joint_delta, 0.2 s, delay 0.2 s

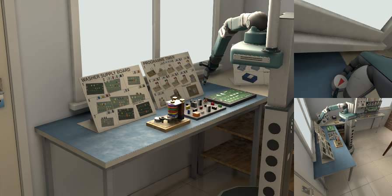R joints 49 95 46 0 22, 553 -521 797, 22 9 -97, 40 -92 0, 18, tips 15 24 124, 15 70 125, 6 44 72. Torso joints 827. Base. Camera -555 2237 1625, 47 -83 -31, -87 -49 -1

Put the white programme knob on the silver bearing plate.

R501427599473499485t500510498i501490498m500500496 B500500500
